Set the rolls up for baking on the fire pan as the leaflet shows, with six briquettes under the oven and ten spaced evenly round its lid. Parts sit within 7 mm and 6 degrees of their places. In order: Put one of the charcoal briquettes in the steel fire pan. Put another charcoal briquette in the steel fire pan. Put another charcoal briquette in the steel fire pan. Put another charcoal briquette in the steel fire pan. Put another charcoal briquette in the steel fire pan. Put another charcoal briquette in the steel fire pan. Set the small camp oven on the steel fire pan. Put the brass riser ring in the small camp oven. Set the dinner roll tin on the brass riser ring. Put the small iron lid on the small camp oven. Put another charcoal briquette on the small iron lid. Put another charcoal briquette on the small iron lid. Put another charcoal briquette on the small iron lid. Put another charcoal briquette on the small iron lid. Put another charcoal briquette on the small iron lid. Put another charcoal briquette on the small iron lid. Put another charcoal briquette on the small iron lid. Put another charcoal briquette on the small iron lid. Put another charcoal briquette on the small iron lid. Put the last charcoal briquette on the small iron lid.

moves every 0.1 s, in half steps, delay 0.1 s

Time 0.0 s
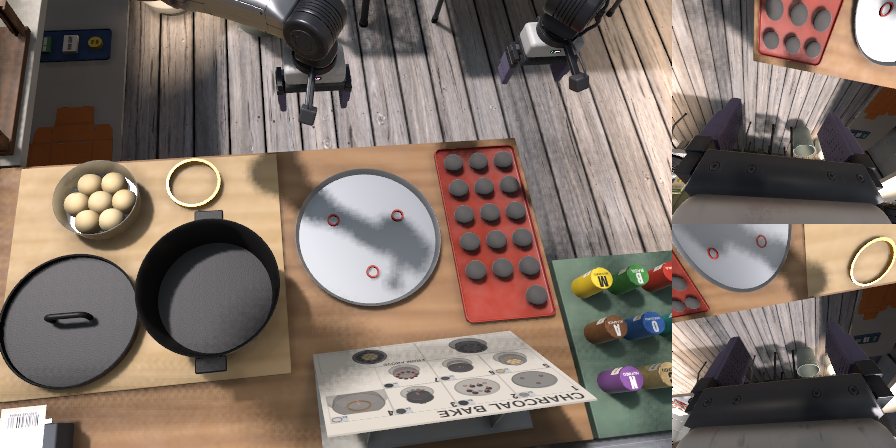C568 R503690384500600500401500489094e434657425 L606696408500600500401500489094e651662475

hold
B505500498
B517500494
B533500488
B547500484
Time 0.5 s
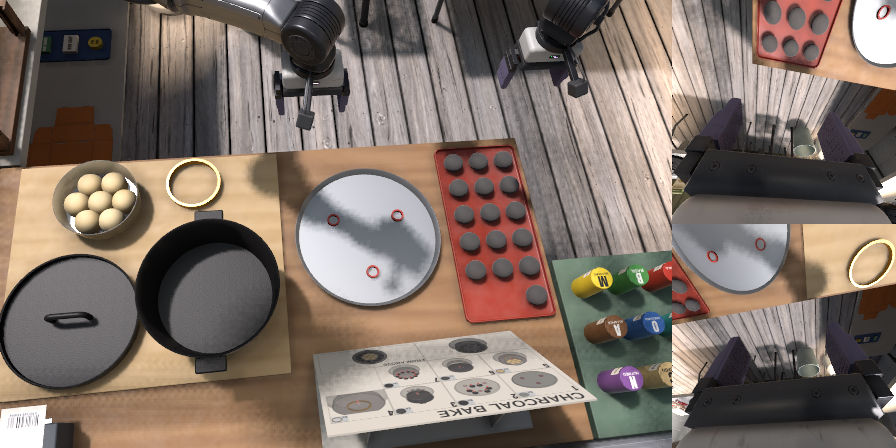C568 R502691381500600500400500491094e433657423 L605696403500600500400500491094e651662472

B555501481
B556502480
B551502482
B541502486
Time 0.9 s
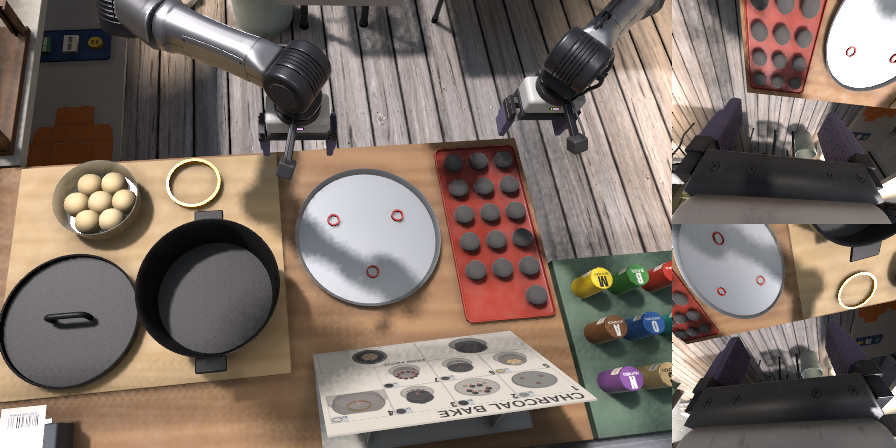C568 R497690358500600500400500496094e430657406 L601696375500600500400500496094e650662443

B526502491
hold
hold
hold
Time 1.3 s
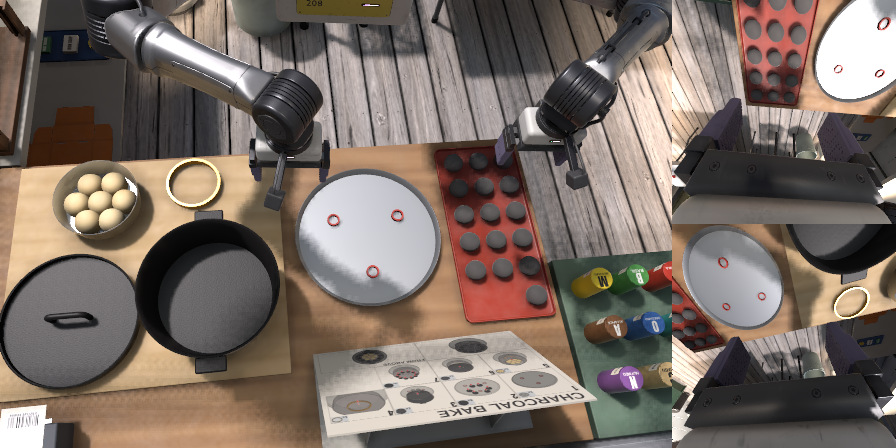C568 R495690349500600500400500498094e429657396 L599695364500600500400500498094e649662427

hold
hold
hold
hold
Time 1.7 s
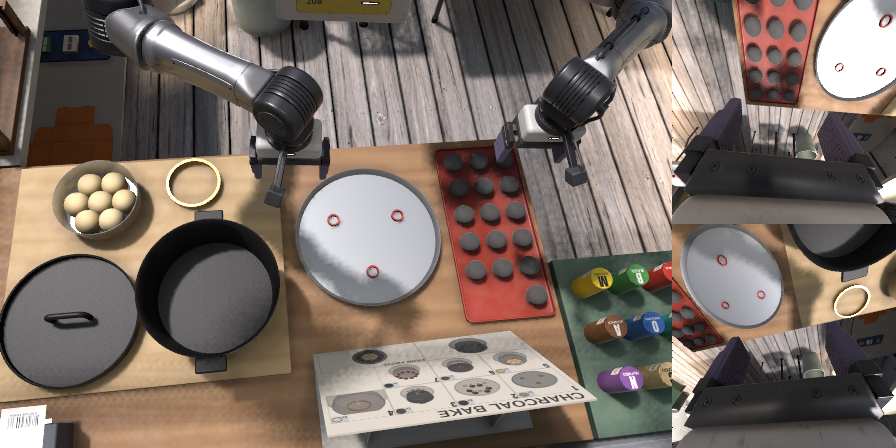C568 R495690350500600500400500498094e429657397 L599696365500600500400500498094e650662428

R488510503498498501500 L497516508500506500460
R474526504496496500500 L493536520500514500500
R450554509491492499500 L485570538500528500500
R431576515487488499500 L479596554500538500500
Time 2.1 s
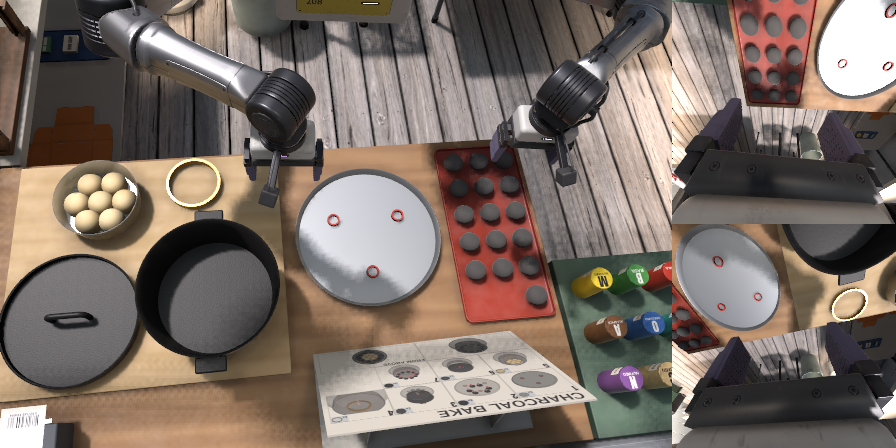C568 R491694351500600498400500496094e426658398 L598701367500600500400500505094e651664429

R416590517484484498500 L475614562500544500500e526546517
R412594518482484499500 L475618566500546500500e521542515
R412598516481482497500 L475620566501548502500e518542512
R412600518481482497500 L475620566501548502500
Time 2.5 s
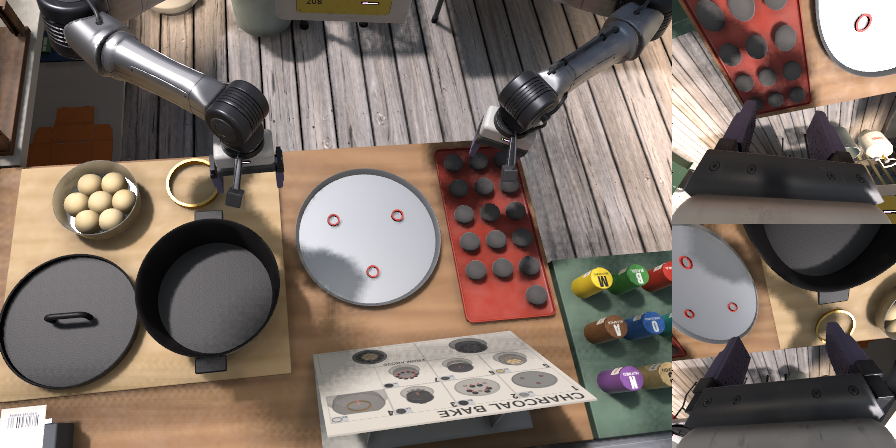C568 R474713354502599485401500485094e407668405 L593725380500600500407501537059e656673432

R412598518481482497500 L477612561500546500500
R416596517481482495500e423554572 L479600554500542500500
R424588514481482495500 L484580541500532500500
R434578514481484495500 L488564529500520500500
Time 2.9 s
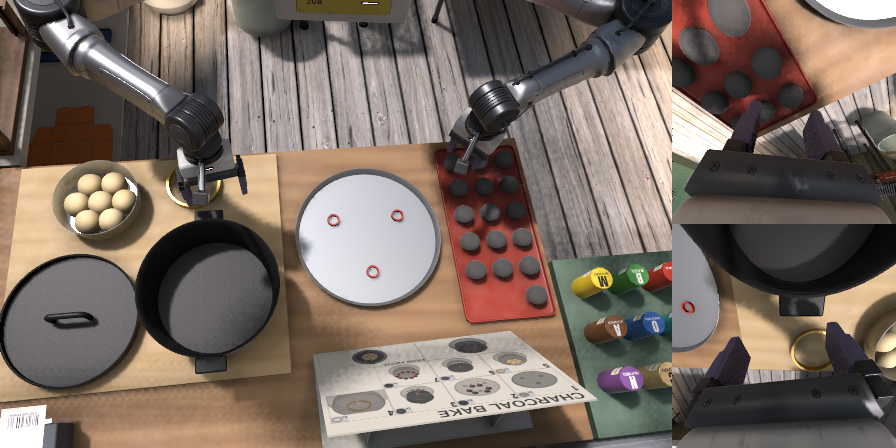C568 R456733357509596472404500472094e389681418 L588748392500600500424500565054e658683432

R450566509483484494500 L493546516500510500500
R465554505485486495500 L497528508
R482540503490490497500 L501512502
R494526500495494498500
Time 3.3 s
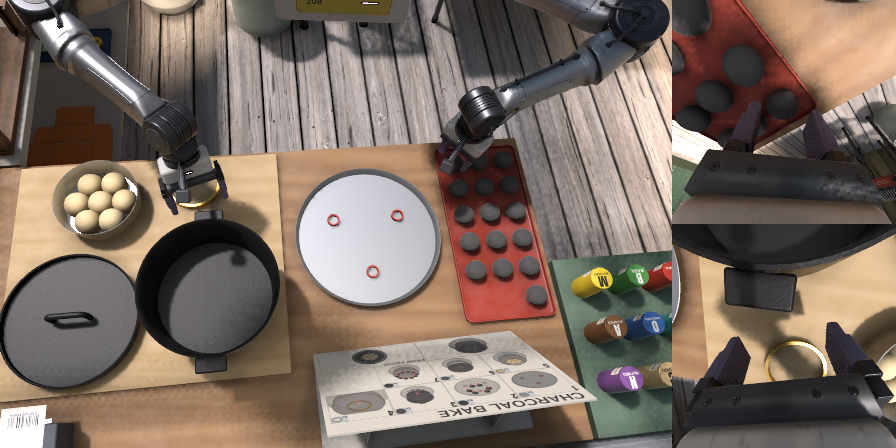C568 R446747359515591463408500461094e380690430 L587756396500600500428500570054e657687431

hold
hold
hold
R500500500
L500504500
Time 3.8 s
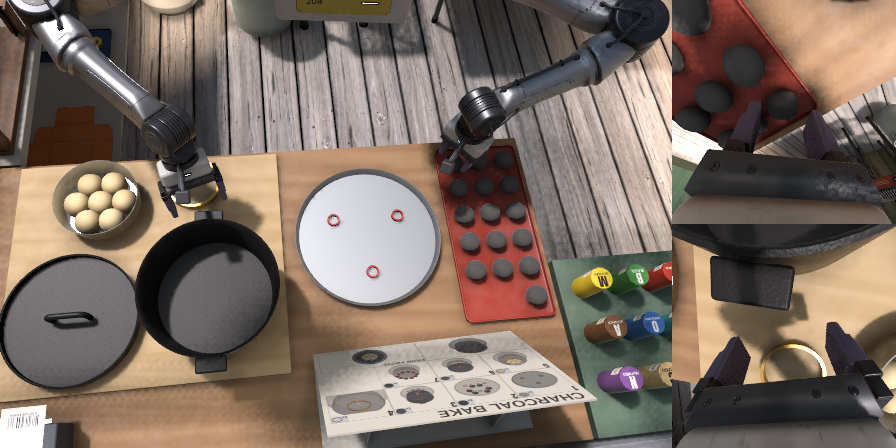C568 R446749359517591462409500460094e379691431 L587756396500600500428500569054e657688431

L500520500
L501538502
L501544502e497512493
L501536502
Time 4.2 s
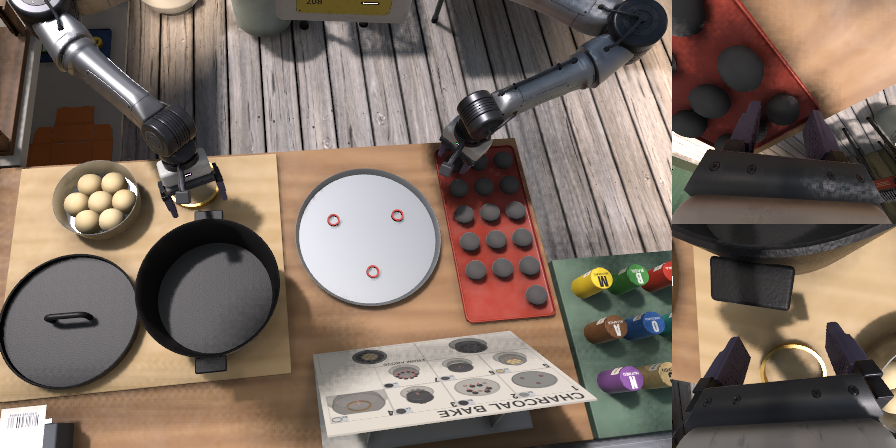C568 R446749359517591462408500460094e379691431 L587759396500600500428500569054e657690430

L502520499500500500500
hold
L500502500
hold
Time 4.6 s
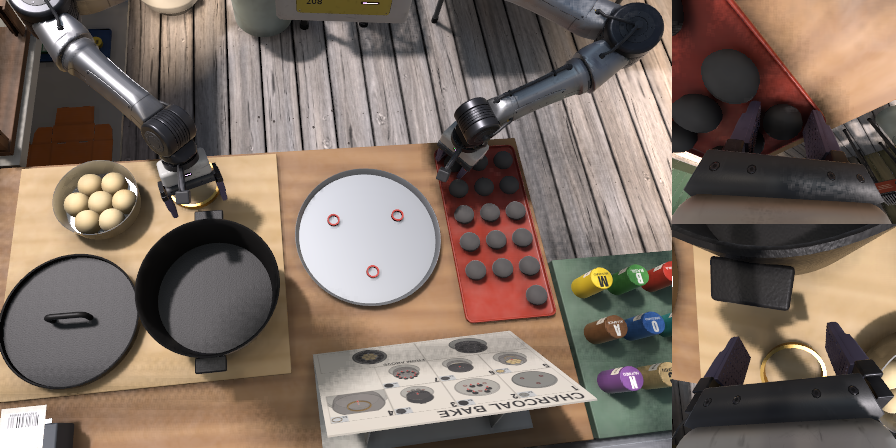C568 R446749359517591462408500460094e379691431 L587765396500600500428500570054e657691429

L500502500500500500460
L500502500500500500460
L500502500500500500460
hold
L502502499499498498460
L502502499499498498490
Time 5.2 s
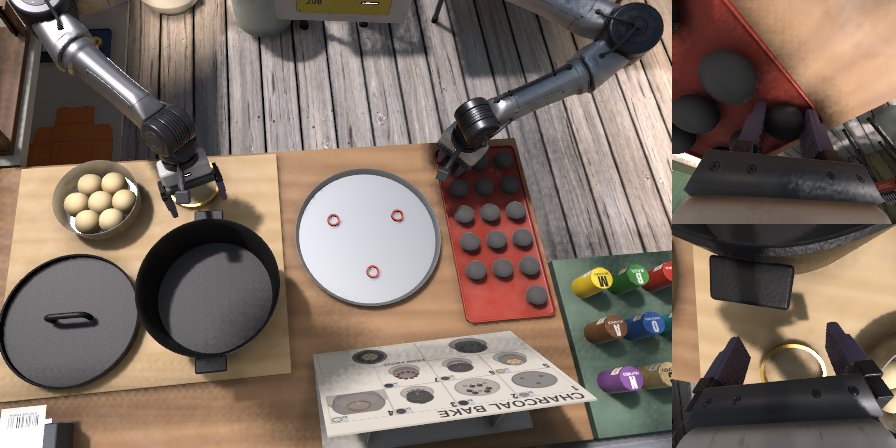C568 R445749359517591462408500460094e379691431 L587765396499600500428499570042e657691429

L501498497499500498490
L500484496499500498490
L492468490
L460460471
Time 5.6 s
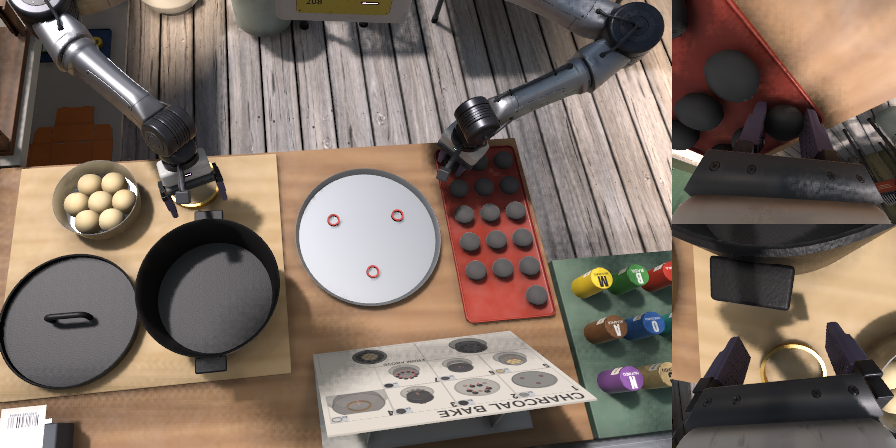C568 R446749359517591462408500460094e379691431 L587763395500600500428500569042e656690429

L425460448
L400474428500498500500e415480403
L389490422501496502500e402486401
L386498421501494502500e394496409
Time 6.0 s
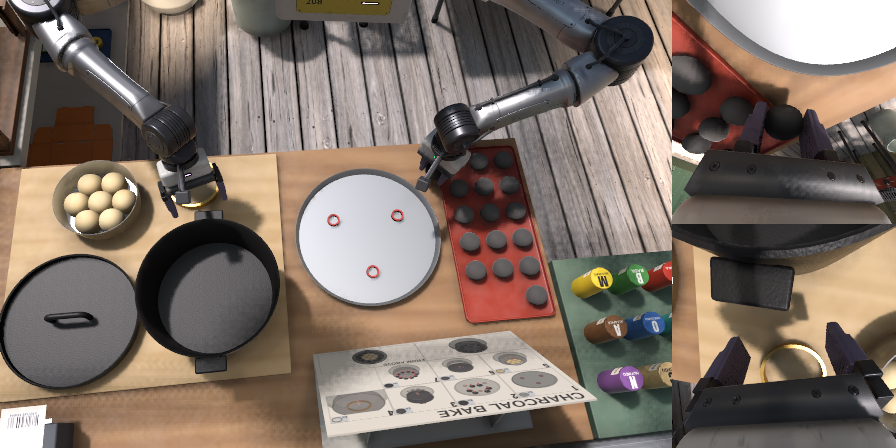C568 R446749359517591462408500460094e379691431 L571757384500600500427500569042e646686416

L389500422500494500500e390504419
L388502420e387508429
L388502420498496501500e385512439
L389502422498494501500e382512448
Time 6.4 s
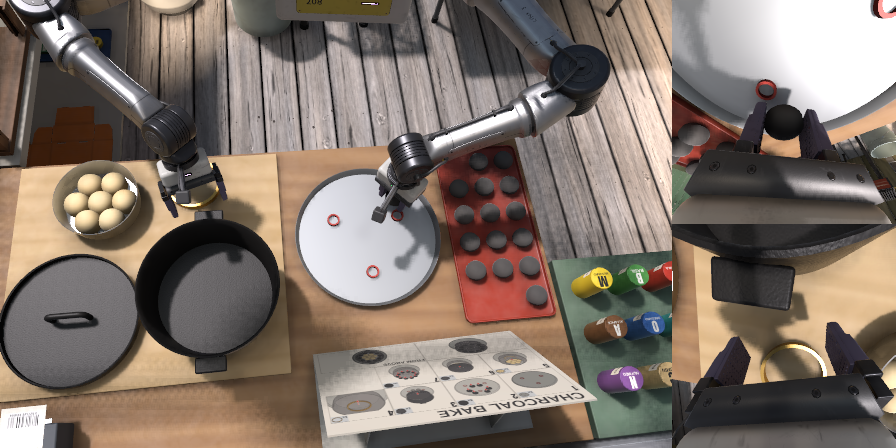C568 R446749359517591462408500460094e379691431 L547757367500600501425500566042e623687398

L391504423498494501500e384518458
L402508429498496501500e390522469
L418516440e403524479
L442530457498498501500e426526487
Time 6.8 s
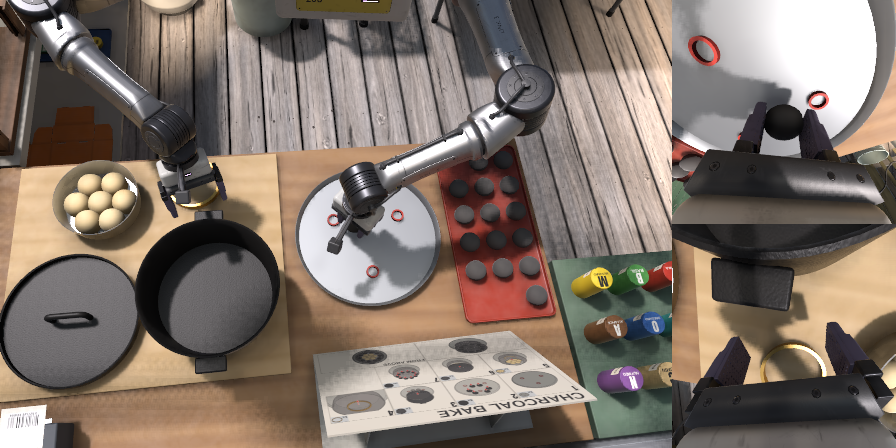C568 R445749359517591462408500460094e379690431 L525758351500600501423500563042e598690388

L463536472
L484534483
L495524493
L502514499
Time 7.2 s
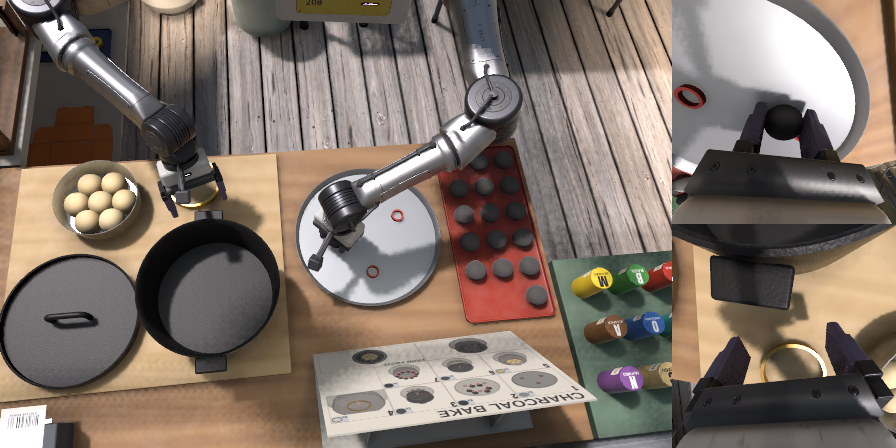C568 R446749359517591462408500460094e379692431 L518764346500600500422500563042e586695387

hold
L502502499
hold
L502502499500500500512
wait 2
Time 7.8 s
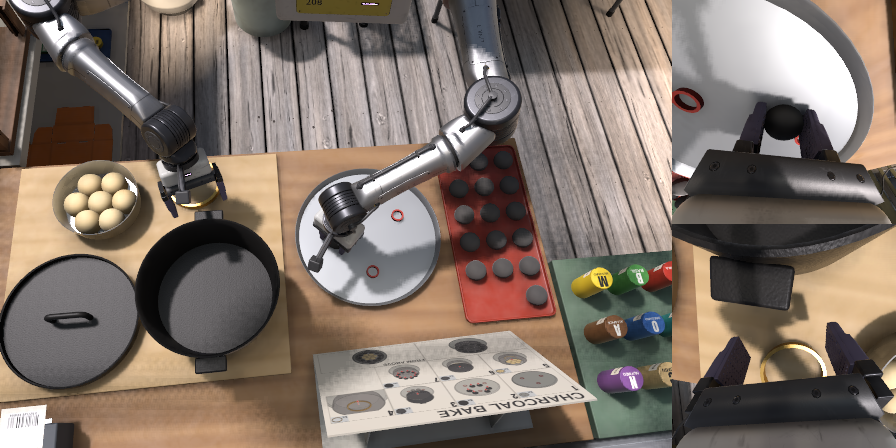C568 R446749359517591462408500460094e379692431 L518765346500600500422500563042e586696387

hold
hold
hold
L500496500
L501484502
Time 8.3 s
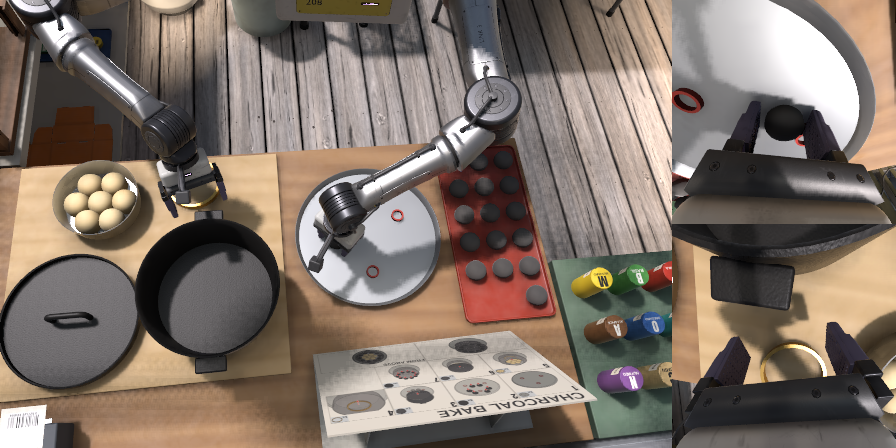C568 R446749359517591462408500460094e379692431 L519766346500600500422500563054e586697387

L506468504
L534454521
L568452540
L598466555e609458523
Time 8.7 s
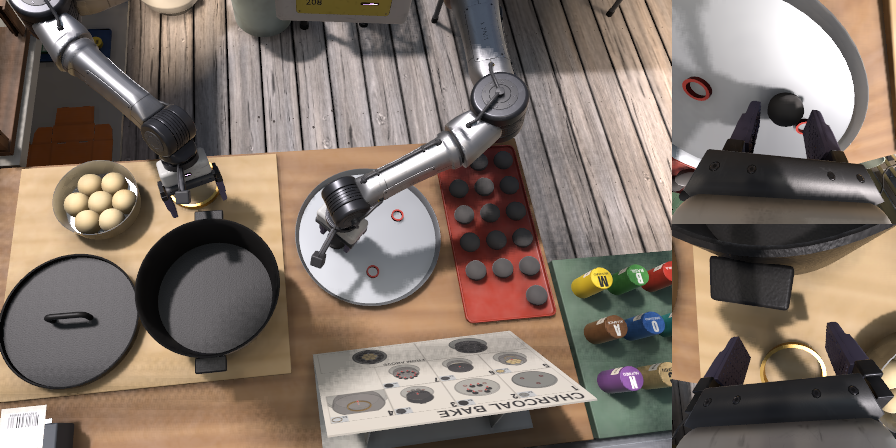C568 R445749359517591462408500460094e379692431 L521760348500600500422500563054e590693387

L610482565502502499500
L615492570502504499500
L615498570502504499500
L616498569502504499500
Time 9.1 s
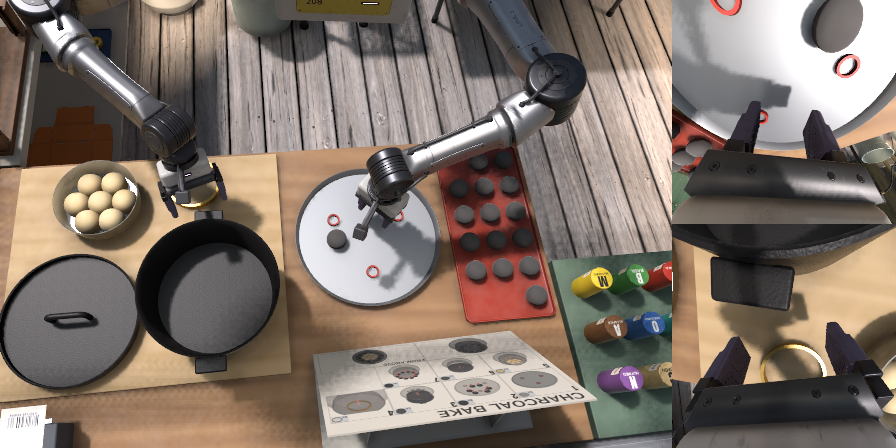C568 R446749359517591462408500460094e379691431 L543754361500600500423500564054e614686394

L616498569502504499500e615490572
L616498569502504499500e610490581
L616498569500504500500e606496591
L615498570500504500500e601502601
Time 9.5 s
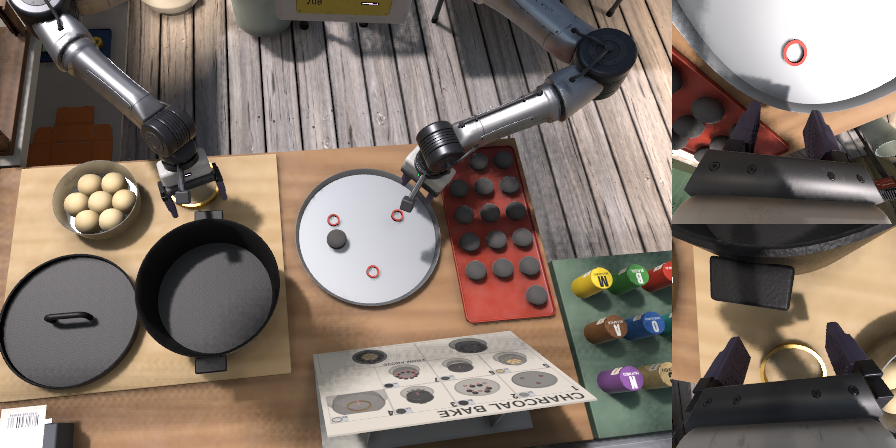C568 R446749359517591462409500460094e379691431 L567754375500600500425500566054e638685409

L612498569502504499500e594508609
L603498562502504499500e580508608
L592500556502504499500
L574506544
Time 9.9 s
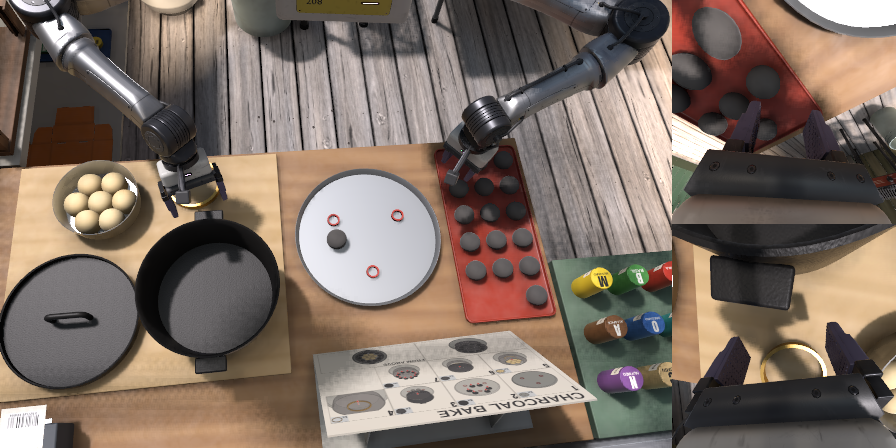C568 R446749359517591462409500460094e379691431 L590753390499600500427500568054e657686431

L557512533
L534516521
L517516510
L505510502
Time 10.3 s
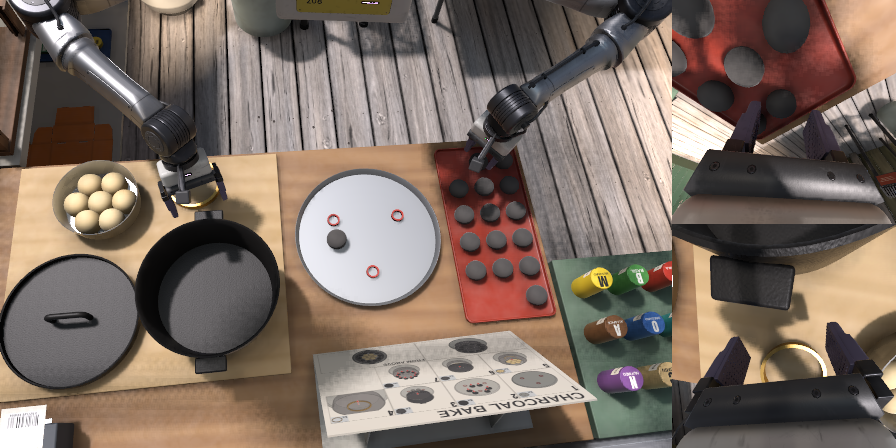C568 R446749359517591462408500460094e379691431 L602755397500600500428500569054e665689445

hold
hold
hold
L500522500500502500500
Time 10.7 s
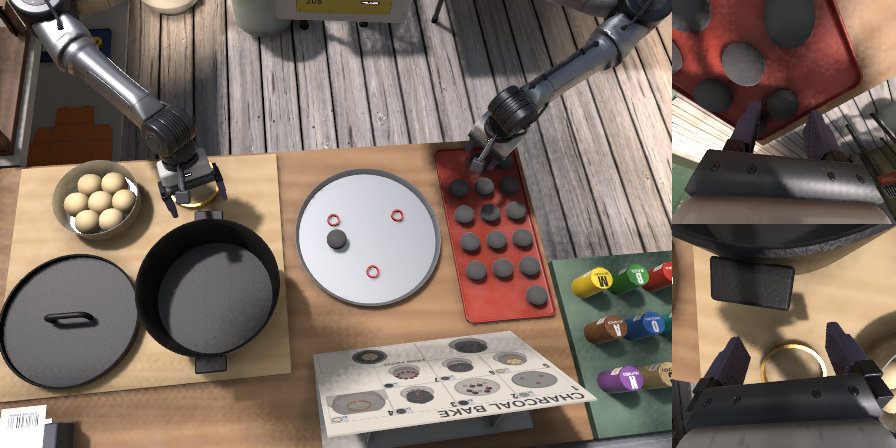C568 R446749359517591462408500460094e379691431 L603756397500600501428500569054e665689446

L500540500
L500546500
L500536500
L500520500
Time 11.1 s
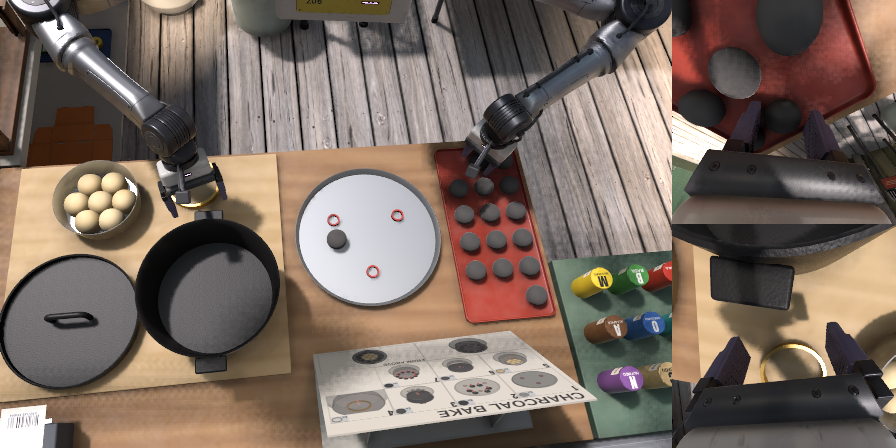C568 R446749359517591462408500460094e379691431 L603764397500600501428499570054e664691444

L500506500
hold
hold
L500500500500500500460
L500500500500500500460
L500500500500500500460
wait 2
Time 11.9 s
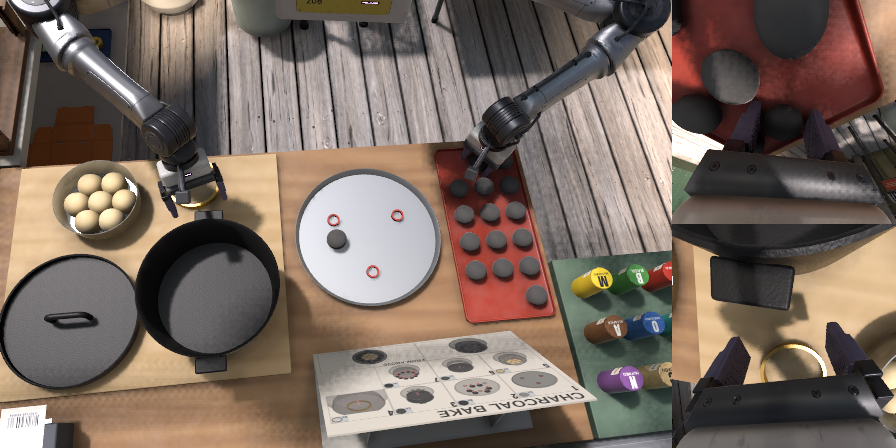C568 R446749359517591462408500460094e379691431 L603765397500600500428500570052e664692444

L500500500500500500460
L500500500500500500490
L500500500500500500490
L497490499500500500490
L497474497
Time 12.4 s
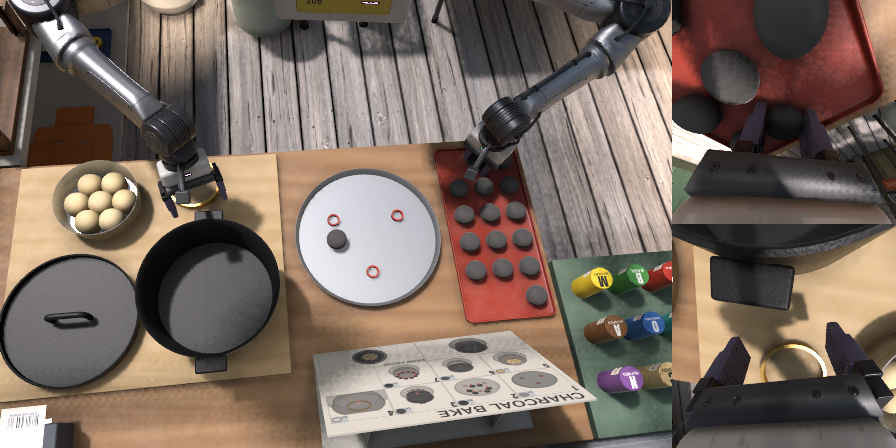C568 R446749359517591462408500460094e379691431 L603765397500600500428500570042e664692444

L480458482500498500500e489478478
L450450457500496500500e469470439
L419456433499490498500e445468401
L401476421500480500500
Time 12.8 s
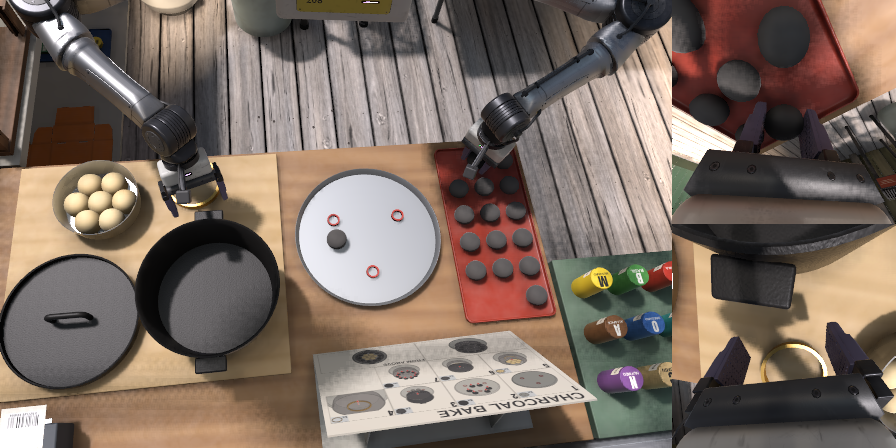C568 R446749359517591462408500460094e379691431 L598758393500600500427500568042e662688438

L395492415498470501500
L392502414498464501500
L392504414500460500500e400498402
L391504412500460500500e396500413
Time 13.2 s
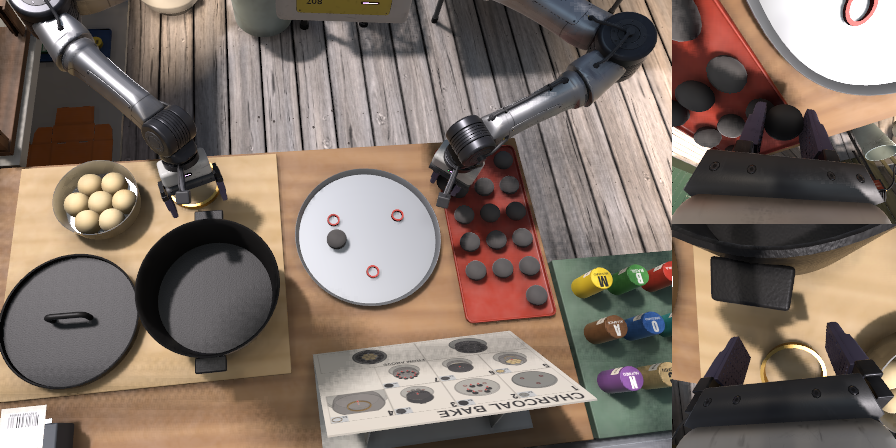C568 R446749359517591462408500460094e379691431 L579755378500600500417500556042e645686415

L391504412498460501500e388506420
L392506414498458501500e389510433
L394506413498458501500e384512441
L395508415498460501500
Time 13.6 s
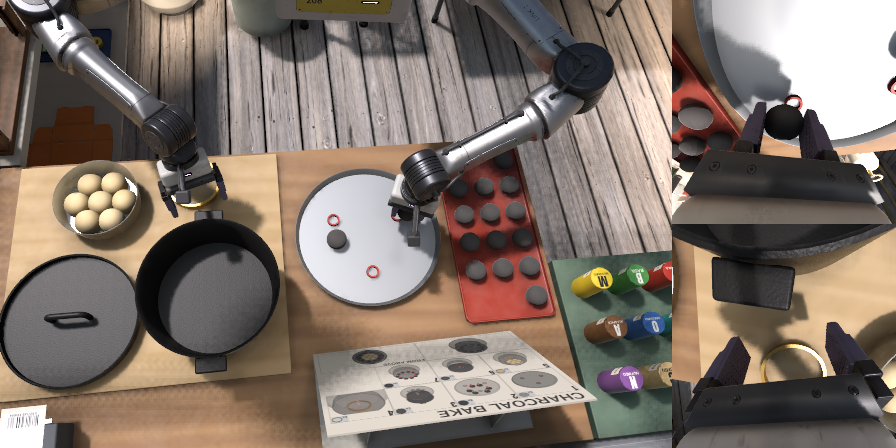C568 R446749359517591462408500460094e379691431 L554756357500600501403500526042e621687397

L401508419498466501500
L413518427498474501500
L434528444498484501500
L456538461
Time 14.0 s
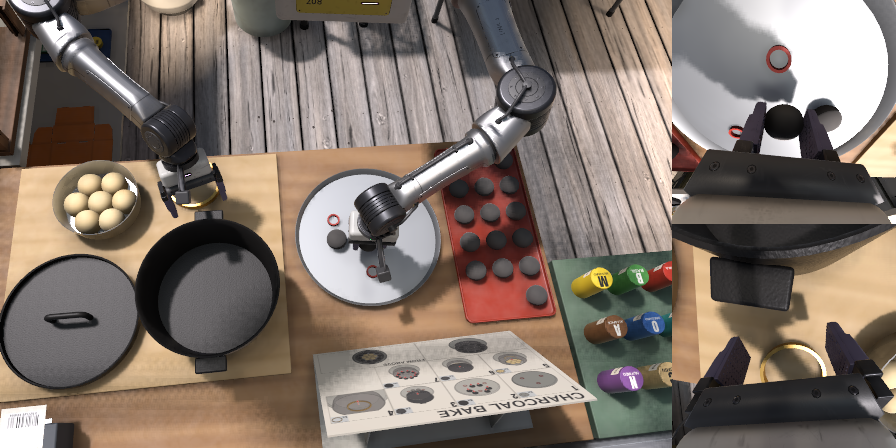C568 R445749359517591462408500460094e379691431 L533758341500600501400500501042e596692388

L476538477
L491532489
L500520496
hold
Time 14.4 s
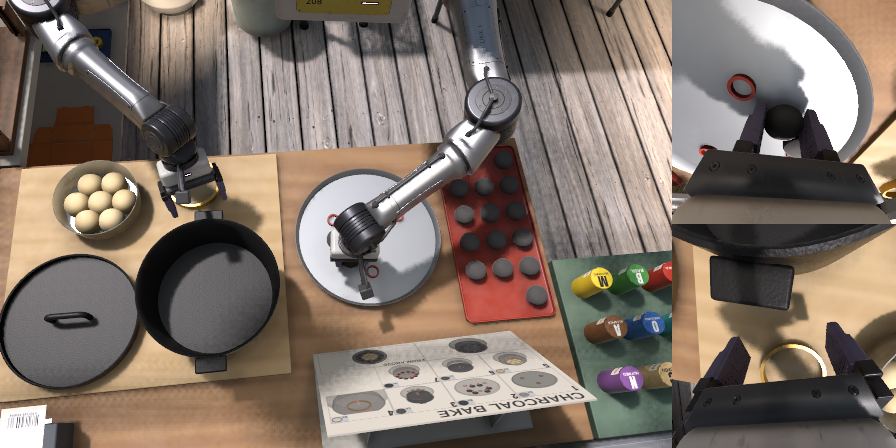C568 R446749359517591462408500460094e379691431 L526765335500600500400500499042e586698387

hold
L502504499500500500512
hold
hold
hold
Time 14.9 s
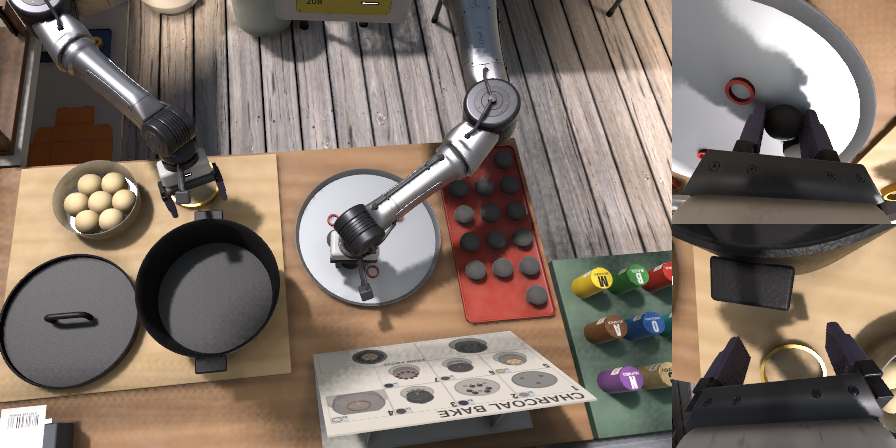C568 R446749359517591462408500460094e379691431 L526765335500600500400500499042e586698387

hold
hold
L504496500
L504482500e501482497
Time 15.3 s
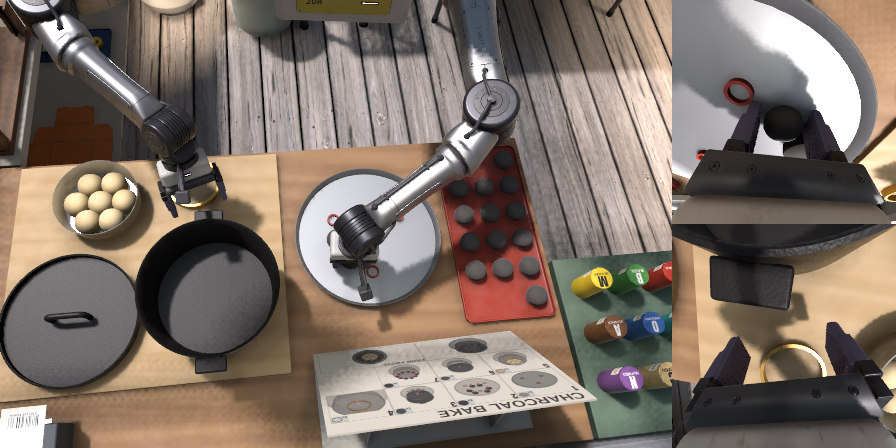C568 R445749359517591462408500460094e379691431 L526766335500600500400500499054e586699387

L507460501
L520428511
L541410527
L571418547500502500500e597438521
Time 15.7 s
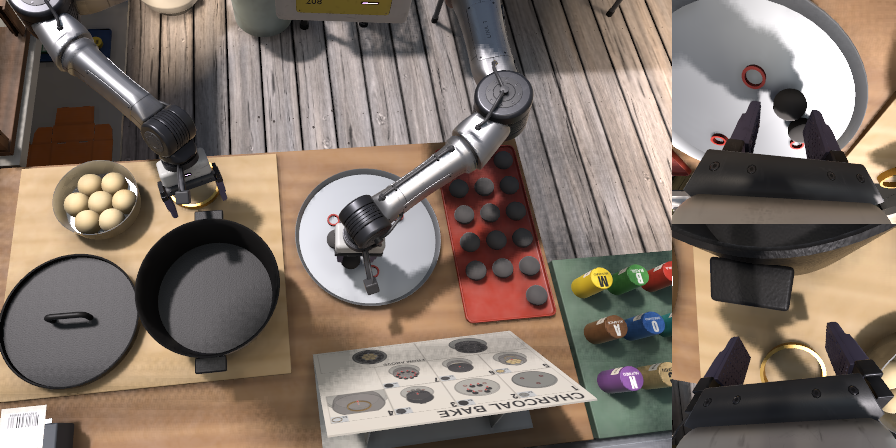C568 R445749359517591462408500460094e379691431 L529755337500600500400500499054e590693387

L595440565502504499500e617448533
L611464576502504499500e628462545
L614480579502506499500
L616498580502508499500
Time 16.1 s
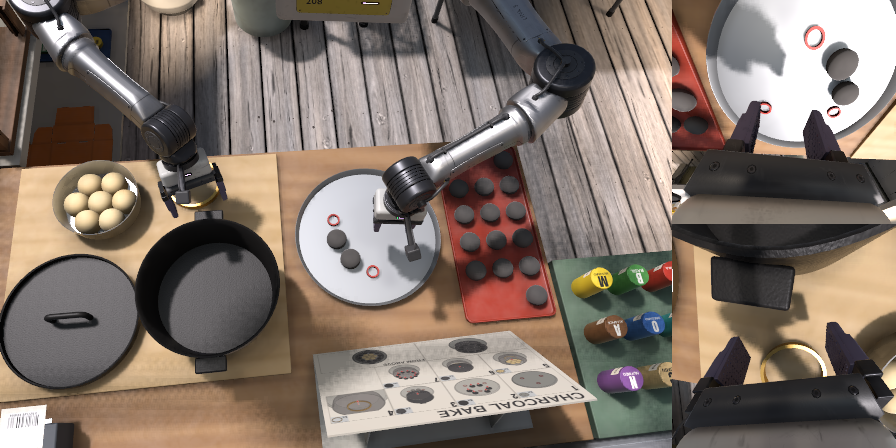C568 R446749359517591462409500460094e379691431 L549744350500600499400500501054e612682394

L616506580502508499500
L616514580502508499500e615504581
L615518581502508499500e607506588
L615520581502506499500e599514596
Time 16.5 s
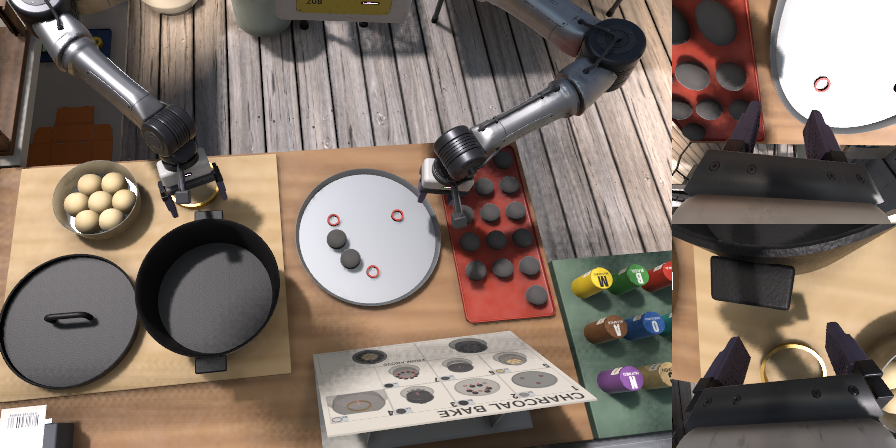C568 R446749359517591462409500460094e379691431 L573745367500600499400500507054e637681408

L616522580502506499500e598518609
L616522578500508500500e588520617
L613520577500508500500e578522624
L603520573502506499500
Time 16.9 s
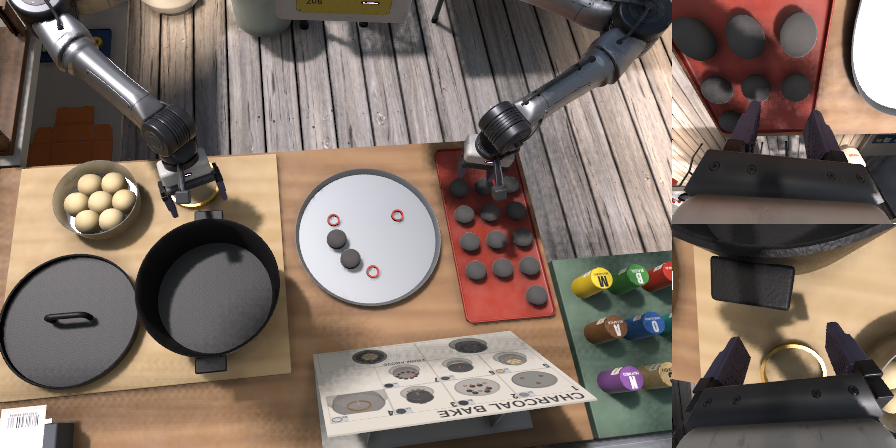C568 R446749359517591462408500460094e379691431 L597749384500600499401500512054e657685431

L591518565502504499500
L575522552502504499500
L556524538
L533522523
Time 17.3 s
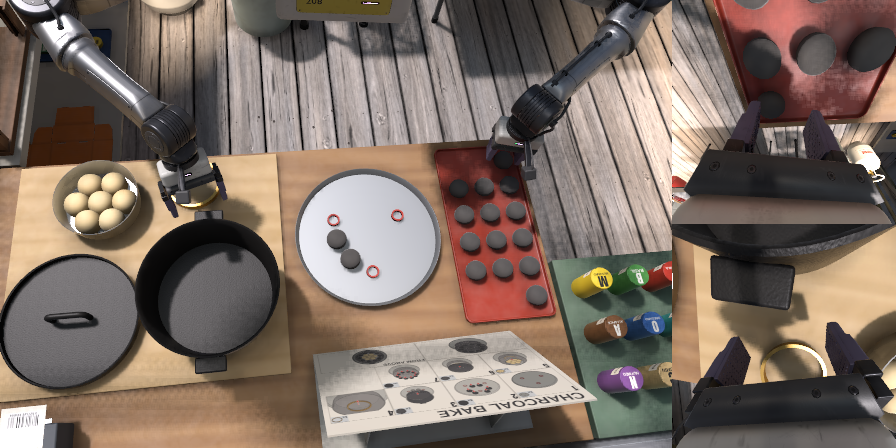C568 R446749359517591462408500460094e379691431 L615753397500600500401500516054e668690454

L517518510
hold
L502504499
hold
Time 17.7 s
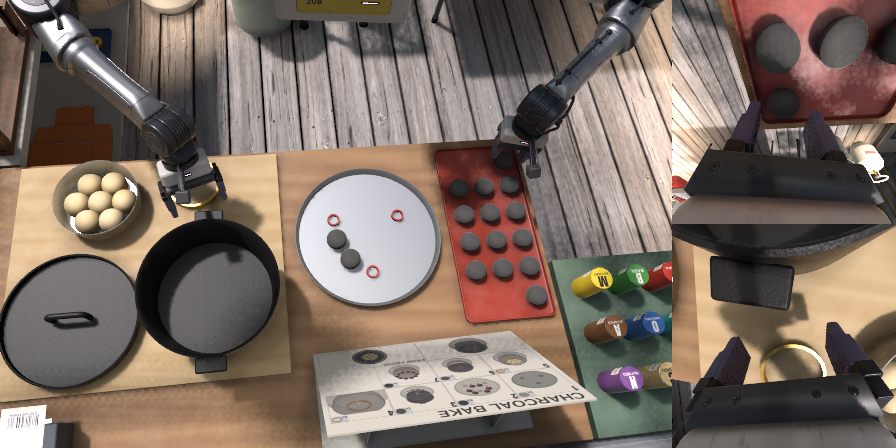C568 R446749359517591462408500460094e379691431 L618756399500600500401500516054e669692460

hold
L498520501
L498540501
L500544500
L500536500
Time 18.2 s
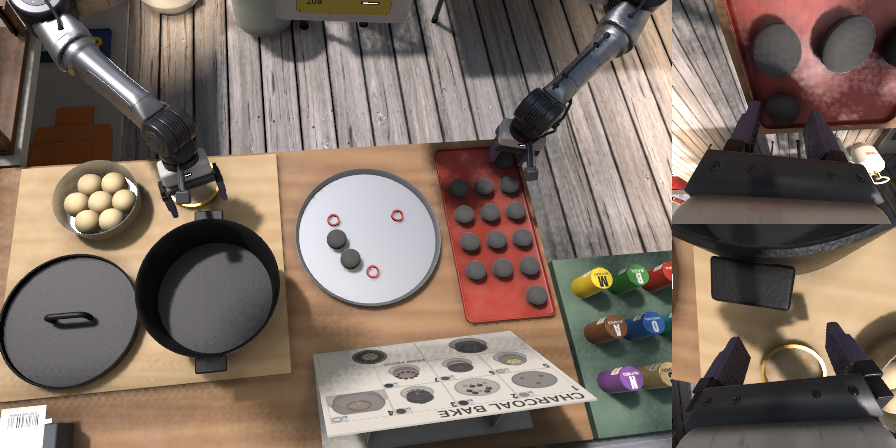C568 R446749359517591462408500460094e379691431 L618761399500600500401500516054e669693459

L500520500
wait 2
L500502500500500500460
L500502500498500501460
L500502500498500501460
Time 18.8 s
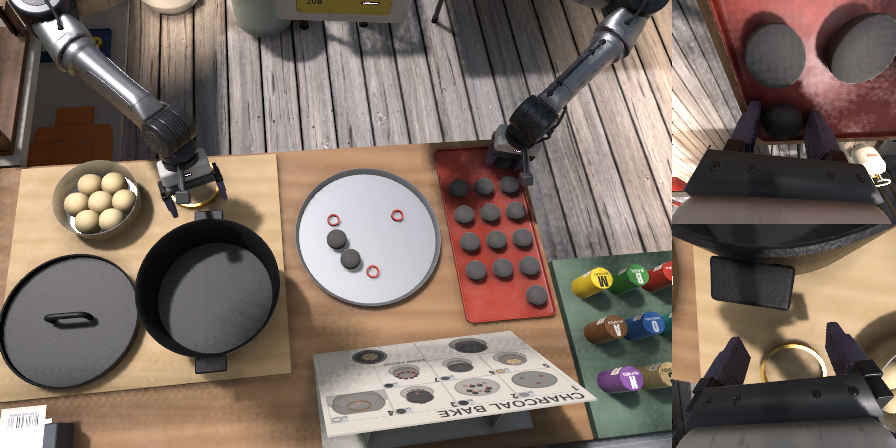C568 R446749359517591462408500460094e379691431 L618765399501600500401500515054e669694457

hold
L497502499501500502460
L496502500501500502490
L496492500501500502490
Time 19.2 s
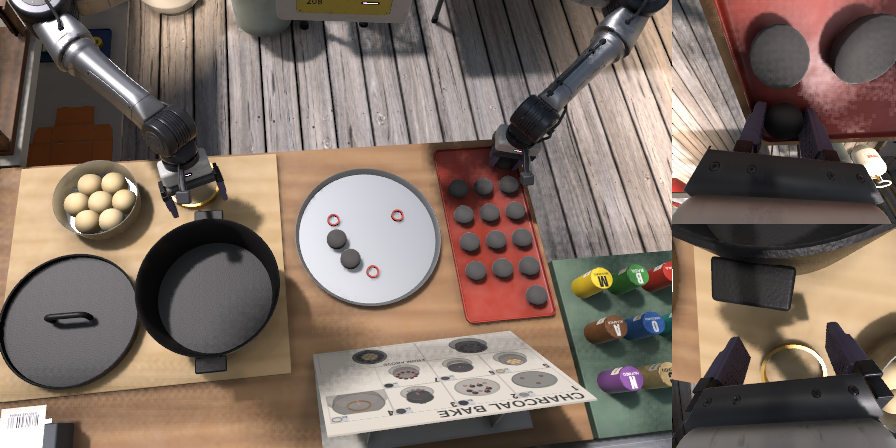C568 R446749359517591462408500460094e379691431 L618765399501600500401501515042e669694458

L495478498500500500490
L481460484
L456448460500502500500e482474445
L428454434e465470402
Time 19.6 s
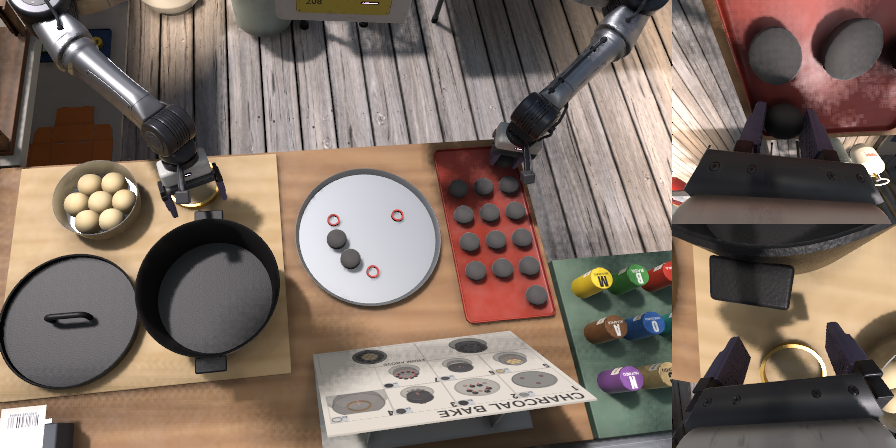C568 R446749359517591462408500460094e379691431 L616761398500600500401500515042e669693457

L411472417500502500500e450472380
L400492413500504500500e436480373
L399500411e425486377
L399504411501504502500e418494387
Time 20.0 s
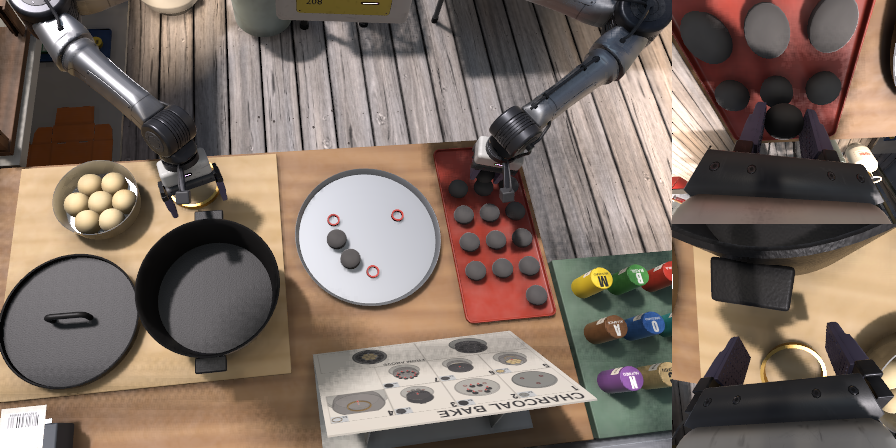C568 R446749359517591462408500460094e379691431 L599754382501600500402501517042e659687433

L399504411500504500500e411498396
L399504411498506501500e406498406
L399504411
L401504410498504501500
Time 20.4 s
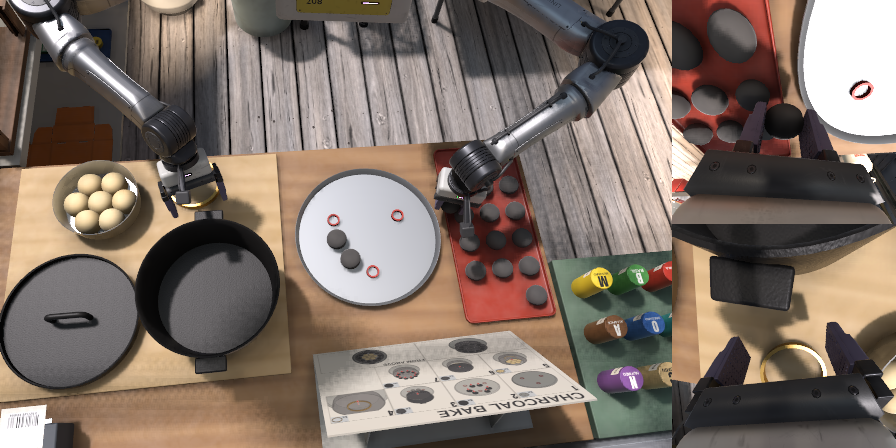C568 R446749359517591462408500460094e379691431 L578755363500600501402500520042e640686410

L402506412498504501500
L411510417498504501500
L421518428498504501500
L442528446e423522469
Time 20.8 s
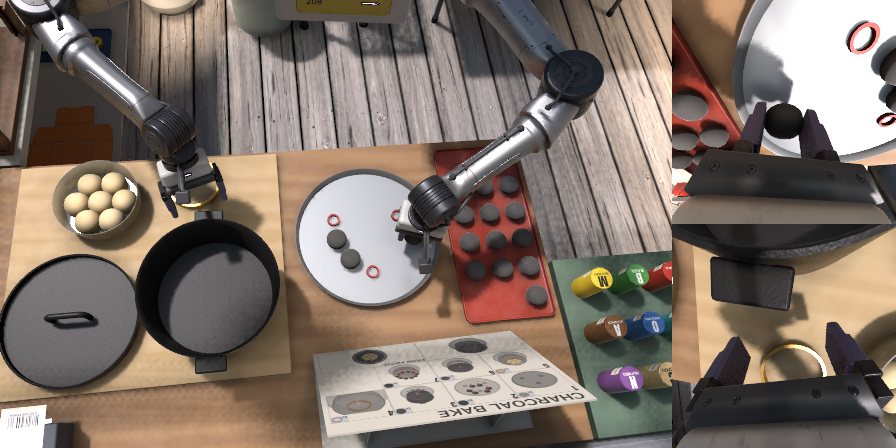C568 R446749359517591462408500460094e379691431 L557756345500600501403500523042e618689395

L462536464e445522481
L480538478e466520490
L494530490
L501516497
